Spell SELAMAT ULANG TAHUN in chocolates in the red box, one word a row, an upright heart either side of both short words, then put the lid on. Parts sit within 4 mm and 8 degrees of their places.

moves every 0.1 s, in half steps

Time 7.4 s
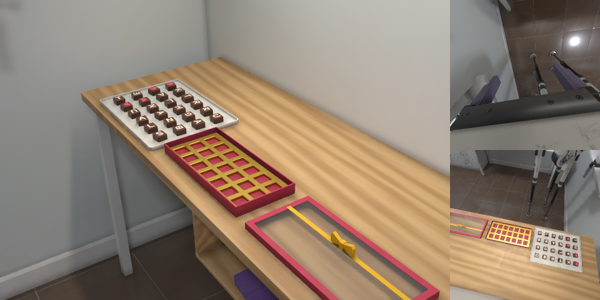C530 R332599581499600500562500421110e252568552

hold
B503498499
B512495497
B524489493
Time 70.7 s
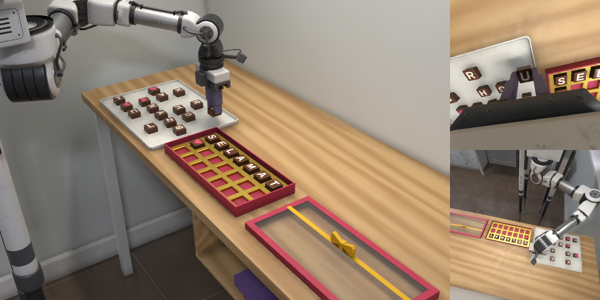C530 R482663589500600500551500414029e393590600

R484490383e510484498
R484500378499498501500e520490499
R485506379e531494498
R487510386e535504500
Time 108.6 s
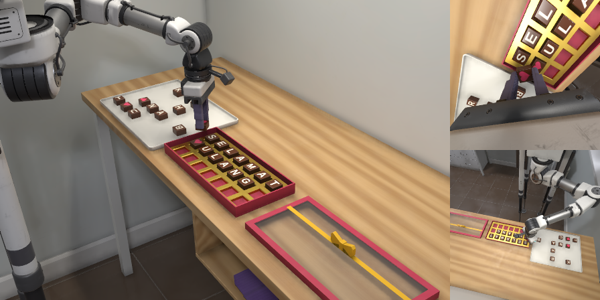C530 R476662563500600500469500405029e392586599

R563500374500540500500e621506491
R563500374500540500500e624504482
R564500375499540499500e629510471
R564500375499542499500e626508462
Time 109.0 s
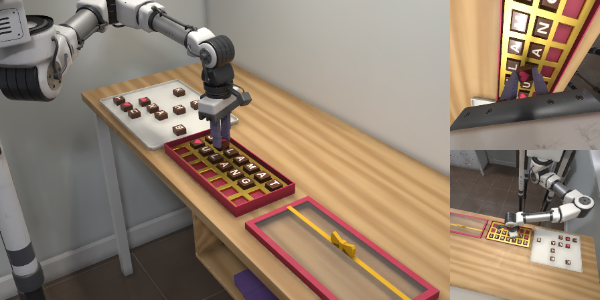C530 R489662538500600501443500418029e418587596

R564500375499542499500e624508453
R563504376500540500500e623512441
R560506379500538500500e616516435
R555510388500536500500e603516431
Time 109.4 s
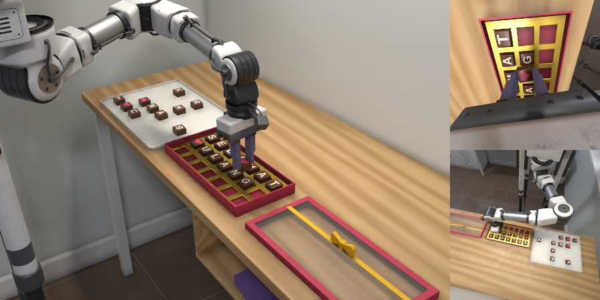C530 R501663513500600500422500437029e443590584

R545512411499530499500e578516441
R532514435499522499500e553514456
R518508465
hold
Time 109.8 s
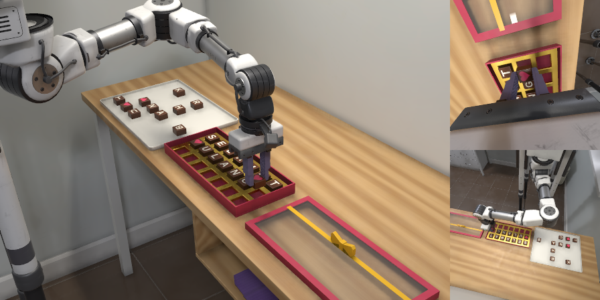C530 R507665501500600500415500447029e456592574

R500500500500500500500
hold
hold
R501512499
R501524499
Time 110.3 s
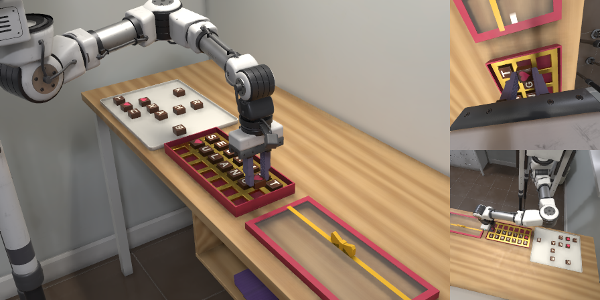C530 R507665501500600500415500448029e456593574

R501528499
R500524500
R500518500
R500516500
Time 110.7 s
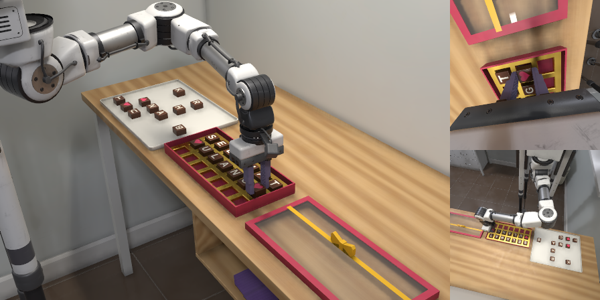C530 R507670501500600500415500448029e457596574

R500512500
R500510500500500500506
hold
hold
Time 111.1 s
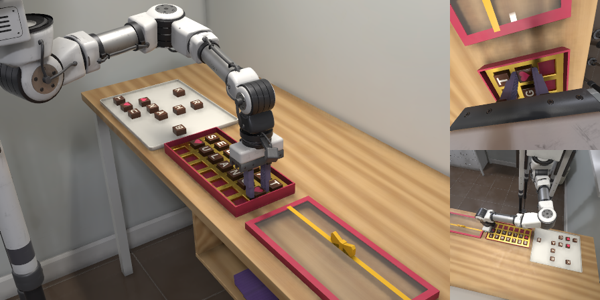C530 R507673501500600500415500448030e457597574

hold
hold
R500500500
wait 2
R500480500e499482499
R497460503
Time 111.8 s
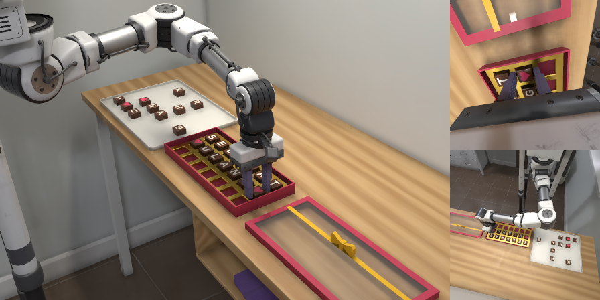C530 R507672501500600500415500448035e457596573

R485452519
R468458541500500500507
R448472569e431480559
R432482590e407482570
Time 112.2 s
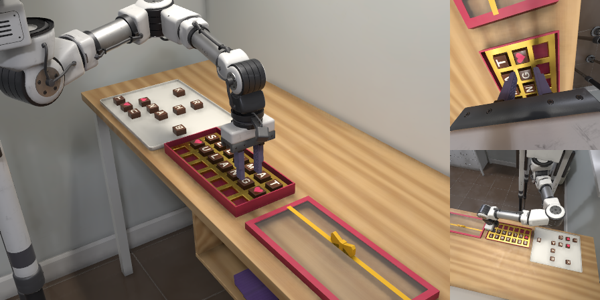C530 R502663509500600500415500448035e448591580

R420490603500498500500e386484572
R413498608e372490567
R414500611e360490560
R414500613e356490546
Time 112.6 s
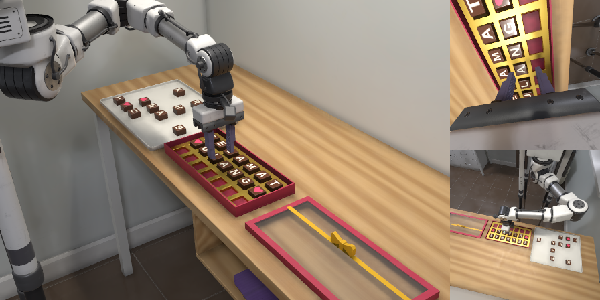C530 R485662530501600500415500447042e423588594

R414500613501498501500e349494536
R415500612e347494523
R414500611e346494509
R415500612e351492495
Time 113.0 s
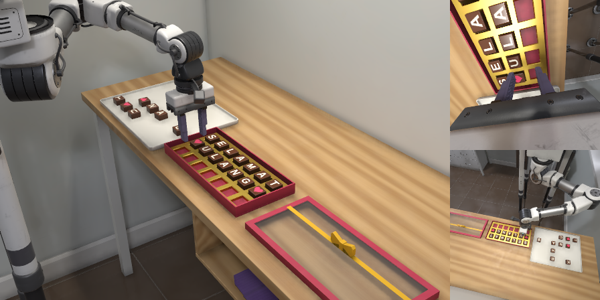C530 R467662553500600500416500446042e392587600

R414500611501498501500e356492483
R415500612e366492473
R414500613e374494464
R414500613e386500459
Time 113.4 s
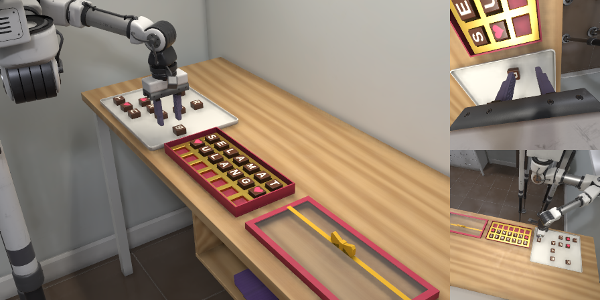C530 R450662575500600500416500445042e363586595

R414500611500498500500e397504456
R415500612e416500456
R414504611501498501500e427502458
R415504612e441504463
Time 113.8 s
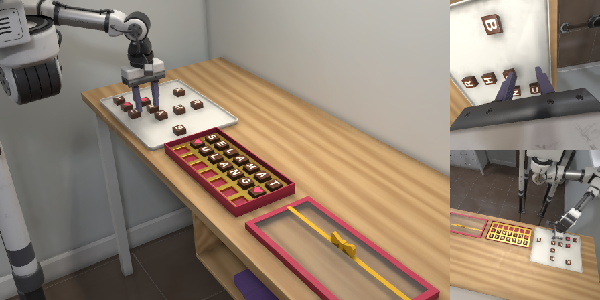C530 R432662598500600499417500444042e345587586

R418510606e455508470
R423514600e465512476
R438518581e478516486
R455520559e488512492
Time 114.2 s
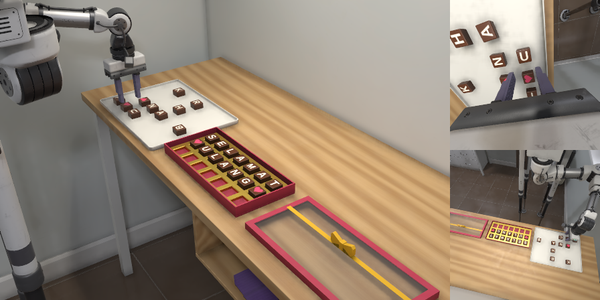C530 R417665618500600499417500444042e337589581

R475514531e491510495
Re499500499
hold
hold
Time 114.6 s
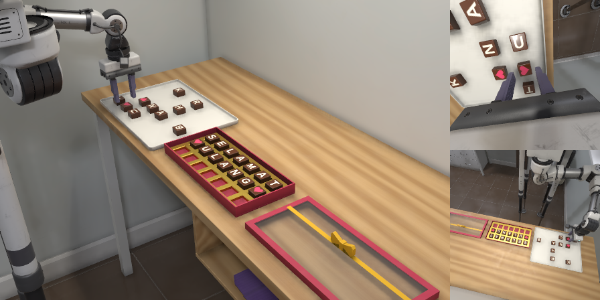C530 R414666622500600500417500444042e336590580

hold
R501514501500498500500
R501526501
R501532499
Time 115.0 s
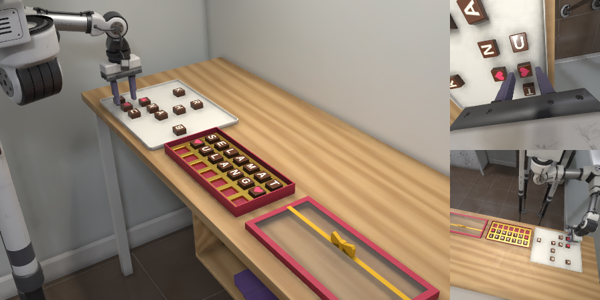C530 R414669622500600500417500444042e336591581

R501526499500500500485
R500518500
hold
R500504500
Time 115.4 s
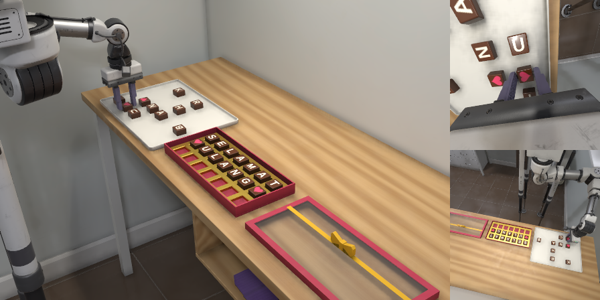C530 R414673622500600500417500444030e337594581

hold
hold
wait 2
R500480500
R501460496
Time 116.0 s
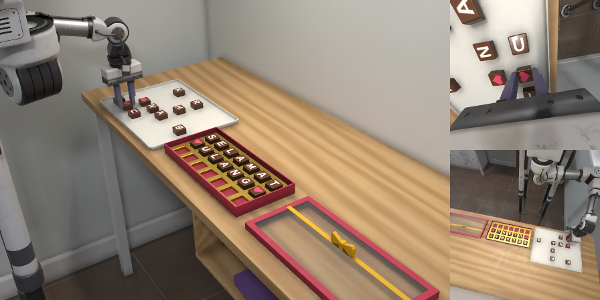C530 R414670622500600500417500444029e337593581

R513452480
R530458457e507470501
R553470426500502500500e515474508
R567478405e528480517
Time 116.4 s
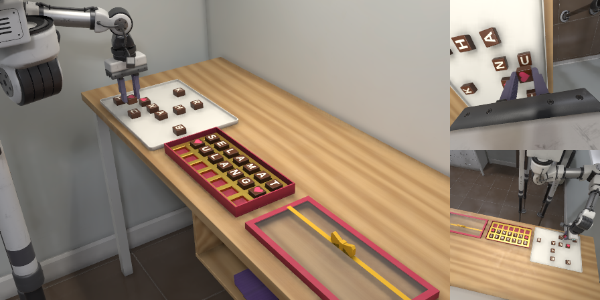C530 R422663611500600500417500444029e338588581

R577488391500502500500e537488525
R579496385e551490533
R582500383499502499500e567496539
R582500383499504499500e577500543
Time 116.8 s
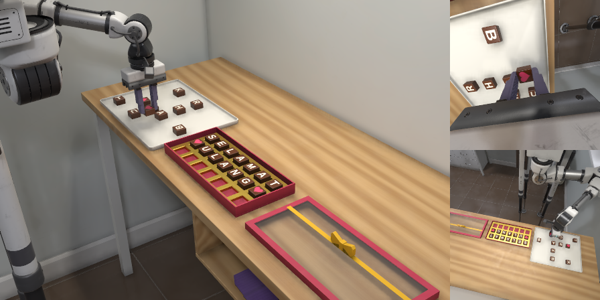C530 R438662588500600501416500445029e347586587

R582502383e593504546
R580504381497502500500e607504545
R579506385497502500500e615504542
R574510394e621508533
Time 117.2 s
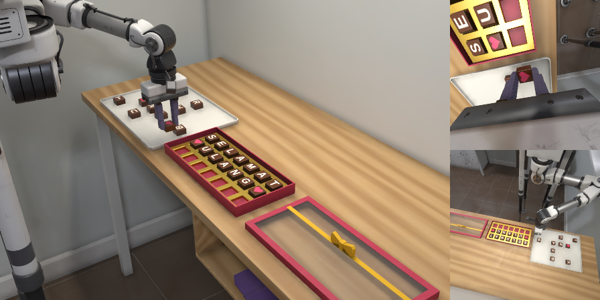C530 R454663565500600500415500447029e369586596

R558512415
R542514438
R522508466
hold
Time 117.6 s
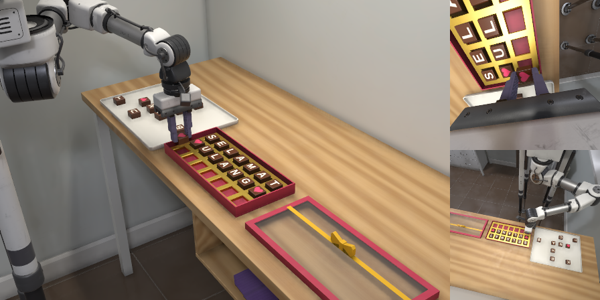C530 R461665554500600500415500447029e386588599

R500500500500502500500
hold
hold
R500512497
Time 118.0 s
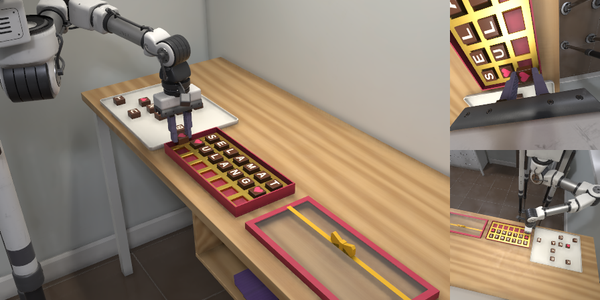C530 R461665554500600500415500447029e386588600

R498524496
R498528496
R500524500
R500520500
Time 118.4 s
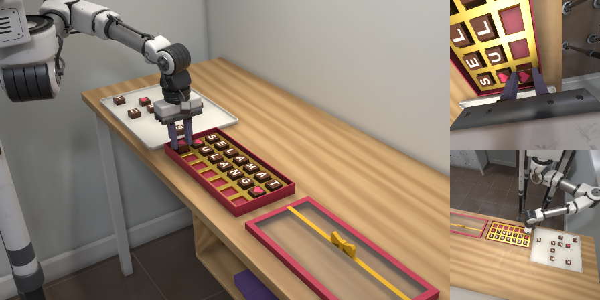C530 R461670553500600500415500447029e387591600

R500516500
R500512500
R500508500500500500506
R500504500
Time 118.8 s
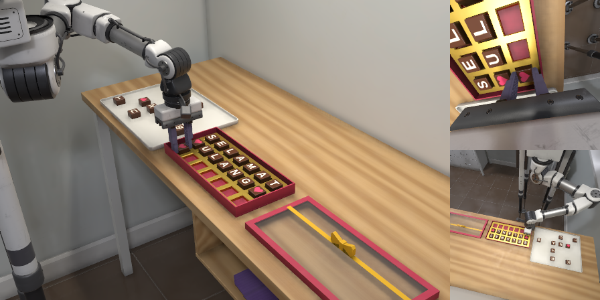C530 R461672553500600500415500448029e387593600

R500502500
hold
hold
hold
R500480500e500482497
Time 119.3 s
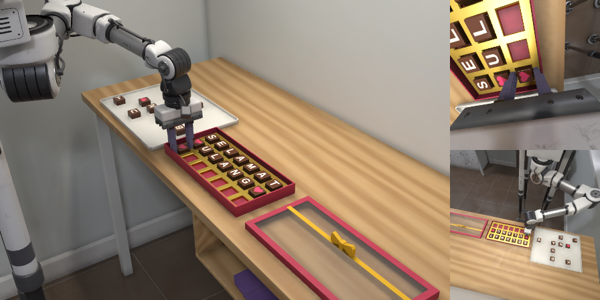C530 R461673553500600500415500448035e387593600

R497460503e490470496
R488452519
R474458538500500500507
R458470564
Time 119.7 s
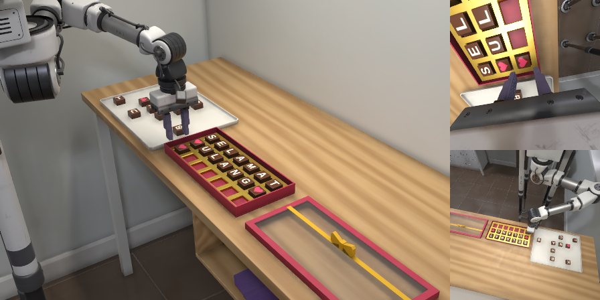C530 R458664558500600500415500448035e381588599

R443480584e394486477
R434490597e388490469
R432498603e395494464
R430502604e407502462
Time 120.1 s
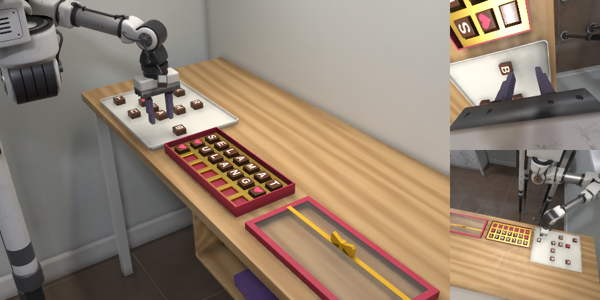C530 R444662578500600500415500448042e360586593

R430500604e414500460
R429500603e427500461
R430500604e440504465
R430500604503498500500e449504467
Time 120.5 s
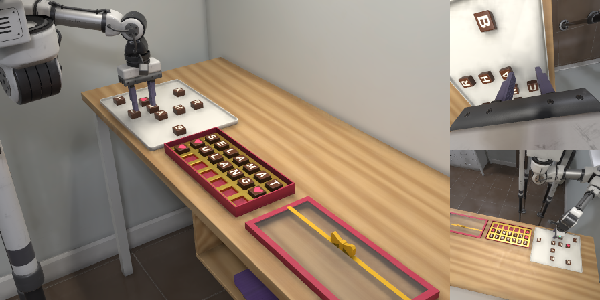C530 R430662599500600499415500447042e344586585

R430500604e460504472
R430502604e471508479
R430506604e475510483
R433512598e487510491
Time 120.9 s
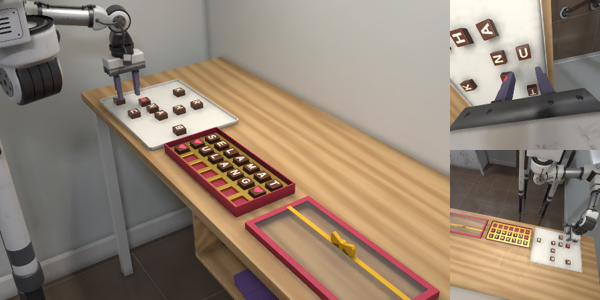C530 R416663620500600500415500447042e337588581

R437514591
R449518575
R463520556
R482514529
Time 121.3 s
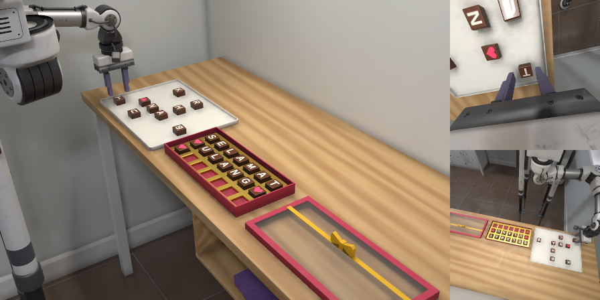C530 R407666634500600499415500447042e336592580

R493504510
hold
hold
hold
R501514499
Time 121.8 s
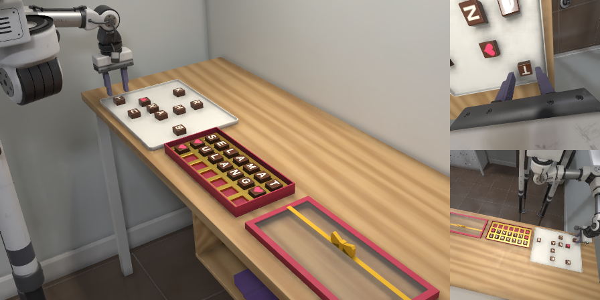C530 R406666634500600500415500447042e336592580

R501528499
R501532499
R501526499500498500485e504506504
R500516500
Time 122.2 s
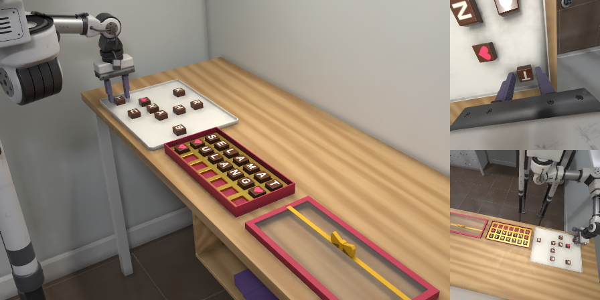C530 R406672634500600500416500446042e336595581

R500508500
hold
R500502500
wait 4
R500482500
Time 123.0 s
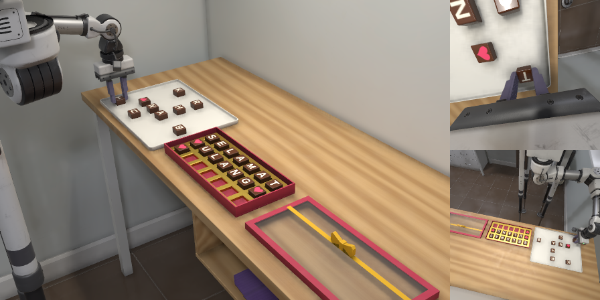C530 R406673634500600500416500446029e336595581

R501462496500502500500
R513452480500512500500
R529458456500522500500
R549468428499536501500e501476499
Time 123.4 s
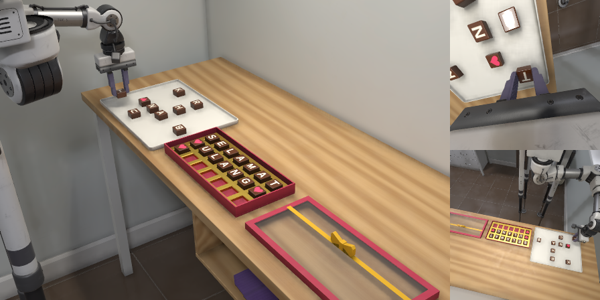C530 R410664628500600500411500455029e335591580

R563478409500546500500e512476505
R572488393500554500500e518484510
R576496386500556500500e526496518
R579500383500558500500e534498525
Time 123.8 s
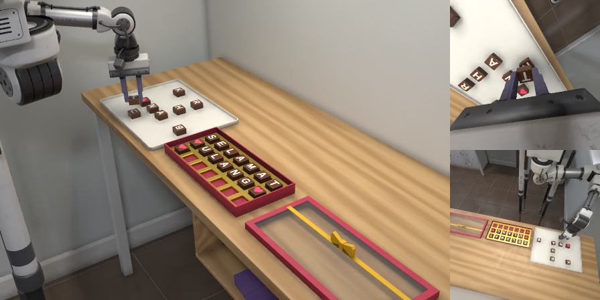C530 R425662606500600501400500491029e338588582

R580500384499558499500e548500533
R578500384497558500500e560500538
R578502384497558500500e570500542
R578502384500558500500
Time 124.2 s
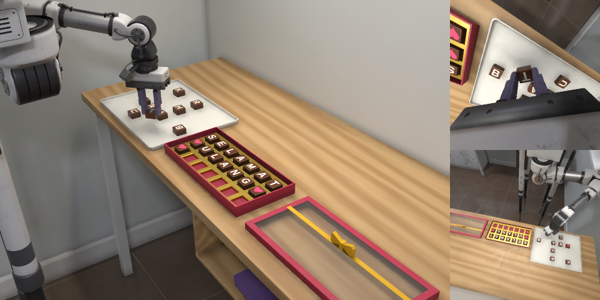C530 R440662583500600500405500532029e350587589

R578500384500558500500
R578500384499558499500e613510542
R578504384499558499500e625506537
R574506389500556500500e636506528
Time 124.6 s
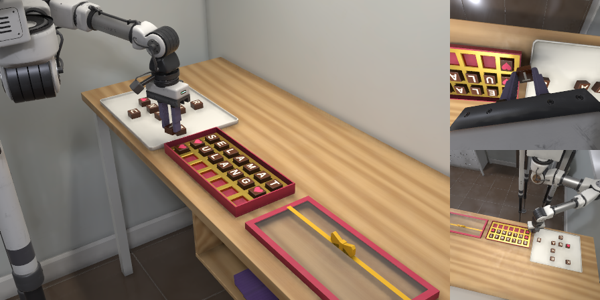C530 R456662560500600500426500567029e373588598

R570510396500552500500e633512520
R557512416499542499500e612512507
R541512440499530499500
R521508468500516500500
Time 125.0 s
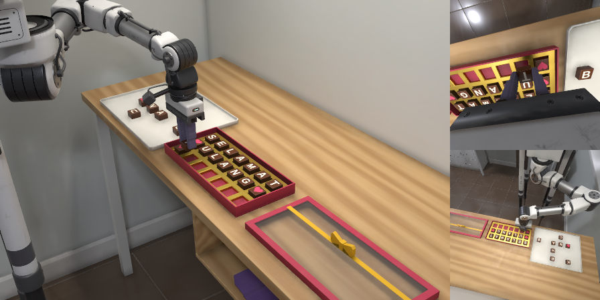C530 R467665544500600500447500585029e396590600

R508504488
hold
R500500500499500499500
hold
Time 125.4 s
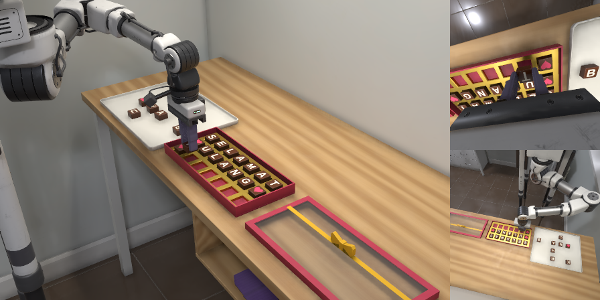C530 R467665544500600500448500585029e399591600

hold
R497510500
R496522502
R497526500
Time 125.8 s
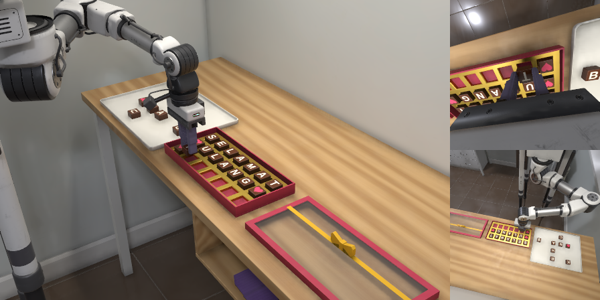C530 R467668544500600500448500585029e398592600

R499524501
R500520500
R500516500
R500512500
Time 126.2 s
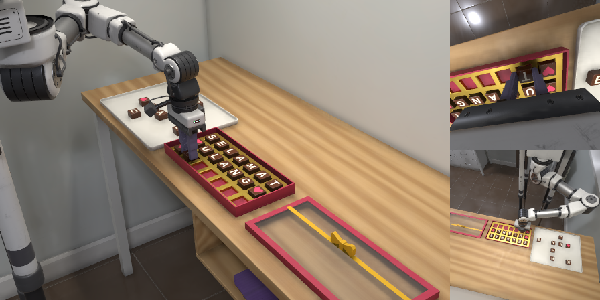C530 R467671544500600500448500585029e399595600

R500508500500498500506
R500506500
R500502500500500500500
hold
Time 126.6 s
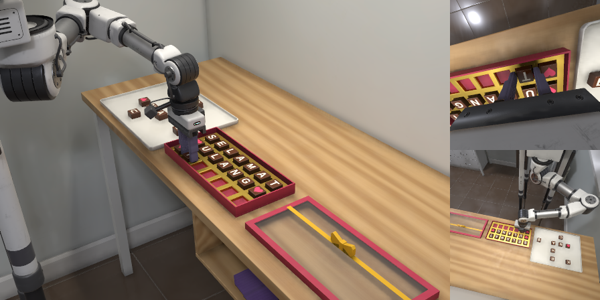C530 R467673544500600500447500585035e399596600

hold
hold
R500480500
R499460504
R491452525
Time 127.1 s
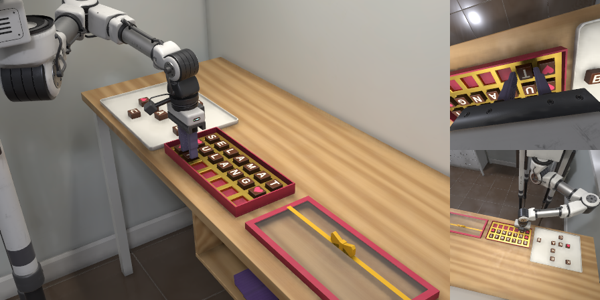C530 R466669544500600500447500585035e398594600

R481460548500498500507e442470499
R470470578500496500500
R461480603500494500500
R454490620500494500500e392494483
